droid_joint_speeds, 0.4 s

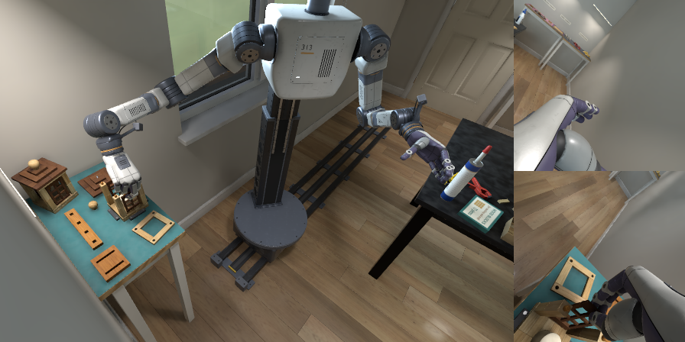R joints -24 47 48 88 76 -81 -75, 333 -635 125, 5 -23 -97, 78 62 -10, 0, tips 15 41 124, 23 54 125, 7 54 125, -10 42 56, -22 42 51. L joints -7 23 -1 134 11 -40 99, 528 206 319, 69 -71 -13, -72 -69 -1, 96, tips 15 12 123, 21 -106 124, 4 -106 125, -13 -107 122, -28 -104 102. Torso joints 802. Base. Camera 971 -423 815, -68 21 -70, 22 97 8

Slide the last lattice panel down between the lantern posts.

[0.03, 0.16, -0.18, -0.04, -0.04, -0.01, 0.18, 1.00, -0.003, -0.002, 0.002, 0.000, 0.000, 0.000, 0.000, 0.000, 0.000, 0.000, 0.000, 0.000, 0.000, 0.000, 0.000, 0.00, 0.00, 0.00, 0.01, 0.00, -0.01, 0.00, 0.00, 0.000, 0.000, 0.000, 0.000, 0.000, 0.000, 0.000, 0.000, 0.000, 0.000, 0.000, 0.000, 0.000, 0.000, 0.000, -0.002, 0.000, 0.000, 0.000]
